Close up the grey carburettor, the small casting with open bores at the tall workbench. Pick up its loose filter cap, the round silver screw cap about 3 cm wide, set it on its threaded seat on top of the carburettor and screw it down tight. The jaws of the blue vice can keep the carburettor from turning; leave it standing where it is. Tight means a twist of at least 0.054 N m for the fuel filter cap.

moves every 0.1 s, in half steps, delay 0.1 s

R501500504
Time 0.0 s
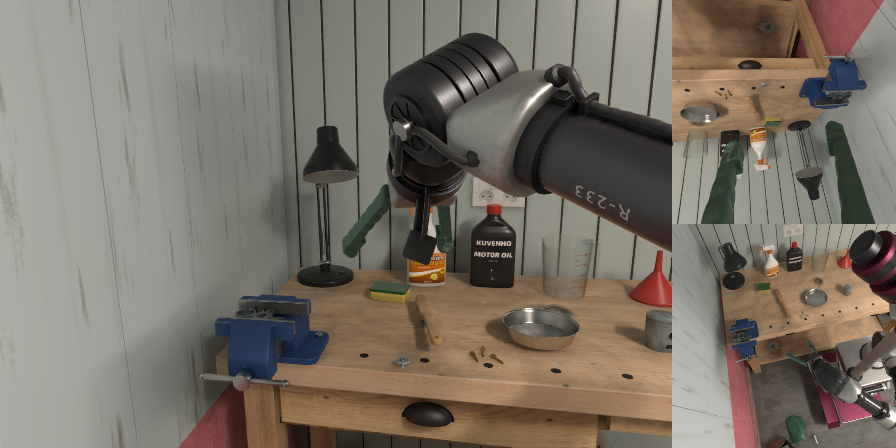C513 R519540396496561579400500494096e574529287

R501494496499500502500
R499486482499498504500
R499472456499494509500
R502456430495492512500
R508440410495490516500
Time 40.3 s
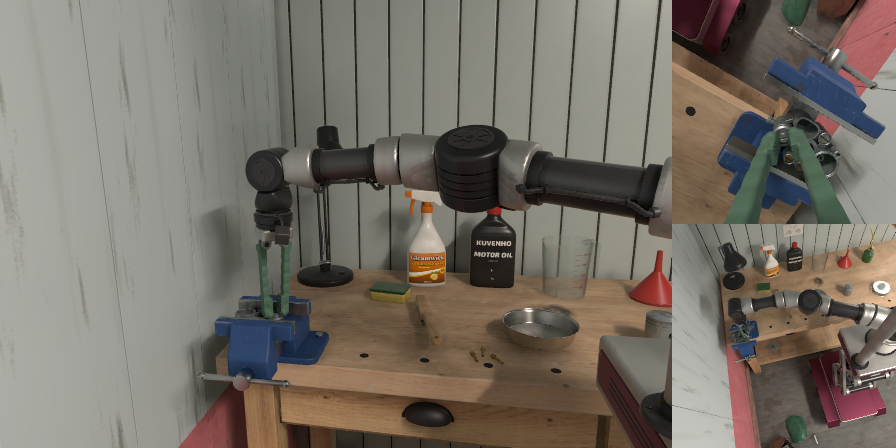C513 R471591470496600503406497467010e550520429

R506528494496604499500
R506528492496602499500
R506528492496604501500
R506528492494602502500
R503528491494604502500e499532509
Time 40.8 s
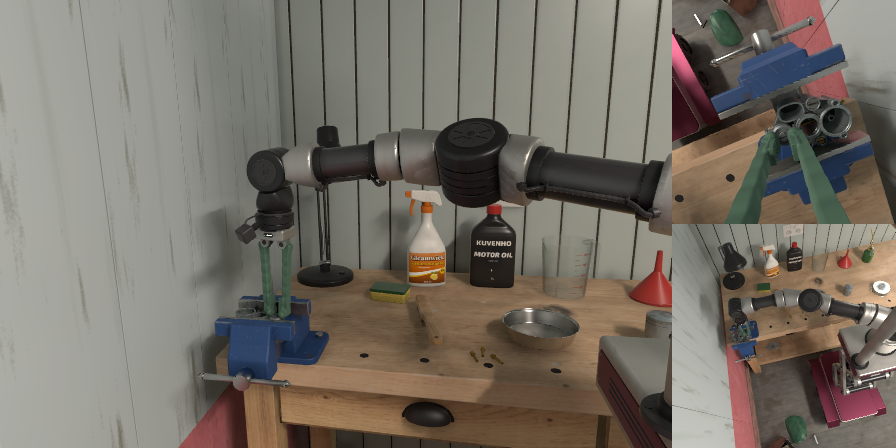C513 R472591470496600503418495558010e550518429

R503528491496602499500e502532506
R503528489496602501500e499526509
R501528489498602501500e500524506
R501528489496602501500
R500528492496604501500
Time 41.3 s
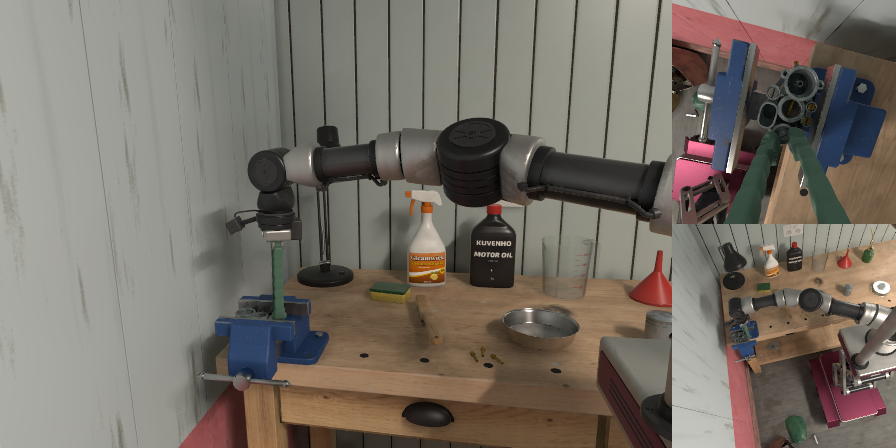C513 R472591469496600502499498600010e551518429

R500528492496604499500
R500528492496604499500
R500528494498596501500
R500528494498562501500
hold
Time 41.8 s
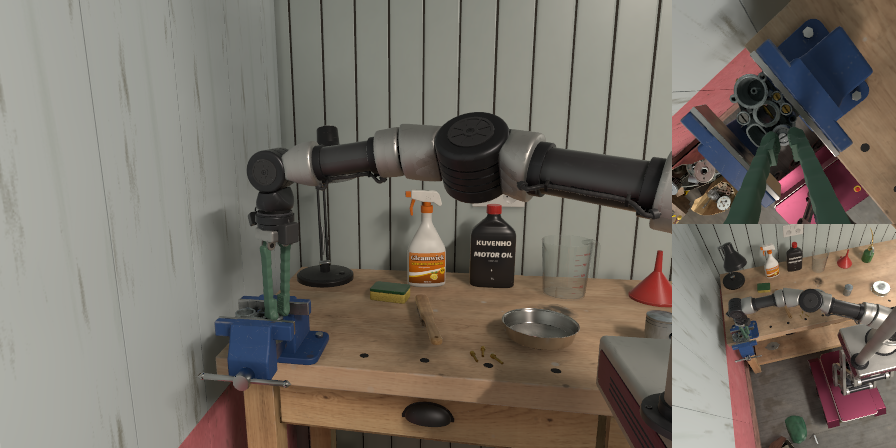C513 R472591469496600502571501571011e550517428

hold
R503528495499502498500
hold
hold
R504520493
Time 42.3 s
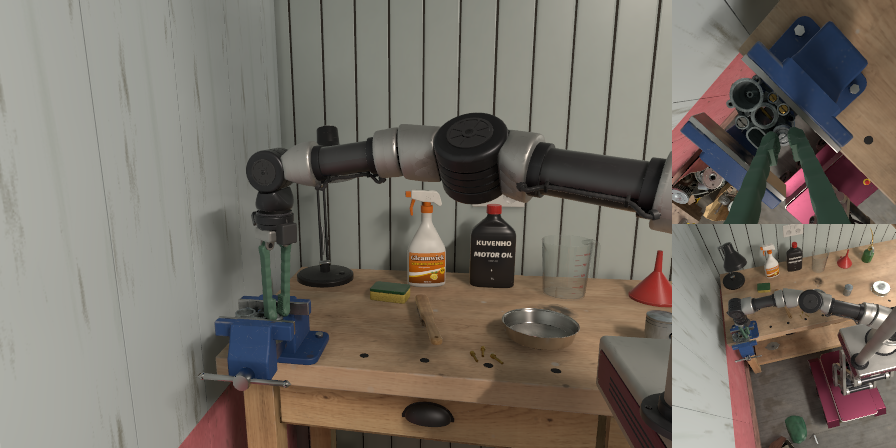C513 R472591469497600502574501568011e549517428

R504510493
R504502493
R504494493500494500500
R505492494502462499500
R503492497502428499500
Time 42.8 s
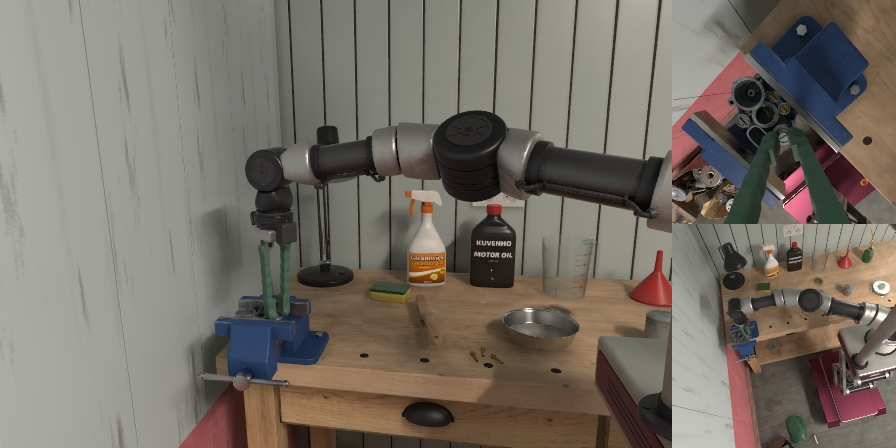C513 R472590469497600502570501572011e550516428

R503496497502408499500
R503498497504402499500
R505498496504400499500e499528509
R505500496504400499500
R504502499504398499500
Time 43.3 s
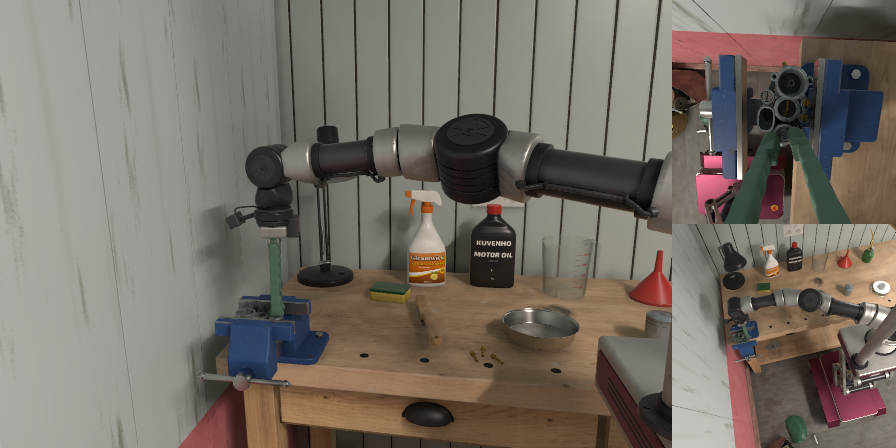C513 R472589469497600502489498599011e550517428

R503498497504400499500
R503498495504400499500
R503500495504400499500
R503500495504400499500
R503500495504398499500
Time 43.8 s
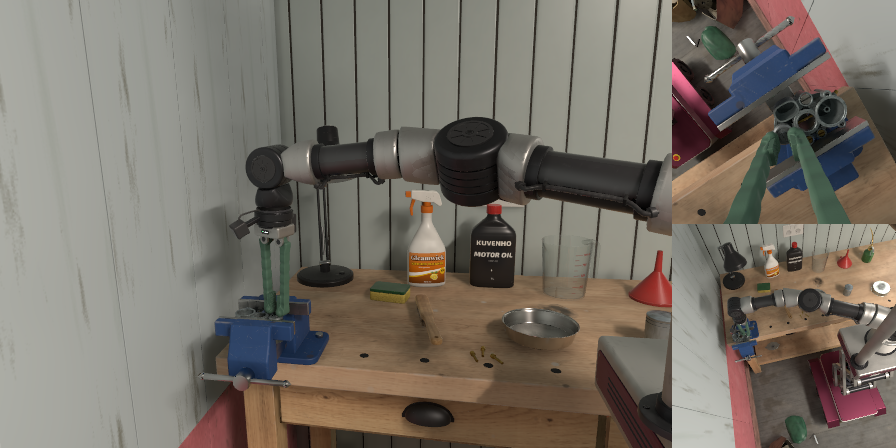C513 R471589470497600502409496541011e550518428

R503498495504400499500
R500498494504400499500
R500498494504400499500
R502502493504404499500
R505508494502442499500
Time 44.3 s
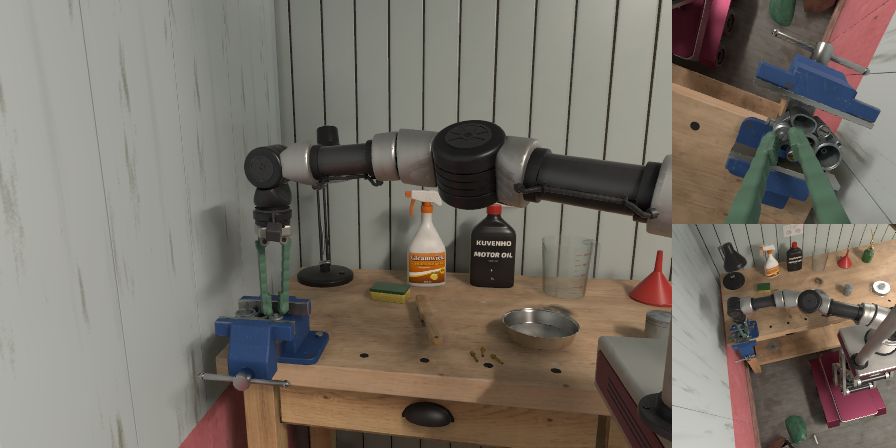C513 R471589470496600502409498459011e549519427

R505516494
R505522494
R504526493500506500500
R505528494498542501500e504536513
R505528494496580501500e504532513
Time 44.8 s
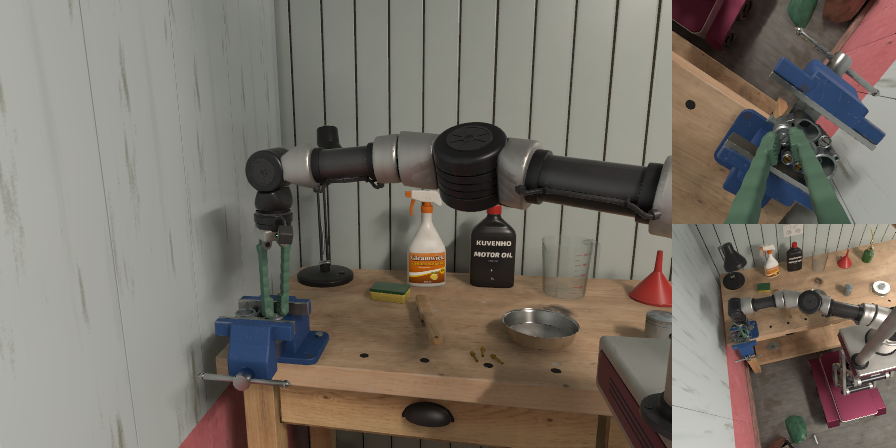C513 R471591470496600503414498448011e549520428

R506528494496598501500
R506528492496602499500
R505528490494604500500
R505528490496604501500
R503528491496602501500
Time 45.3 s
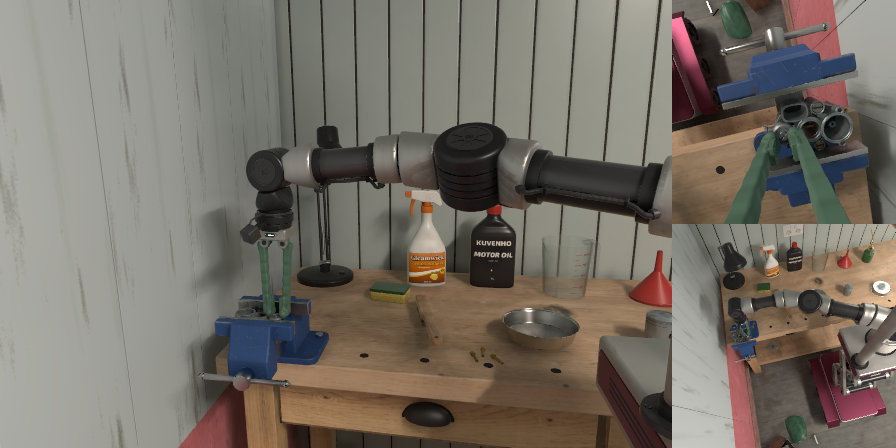C513 R472591470497600503407496536011e549520428

R503528489496602501500
R501528489496604501500
R501528489496602501500e503530510
R499528490496604501500
R499528490496604501500
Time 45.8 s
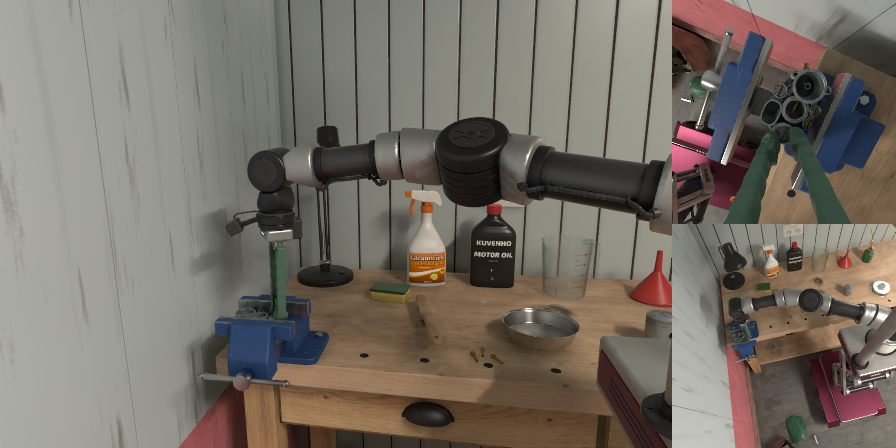C513 R473591470497600502483497599011e550519429

R497528490496604501500
R498528492496602501500
R498528492498604501500
R498528494498596501500
R500528494498560501500
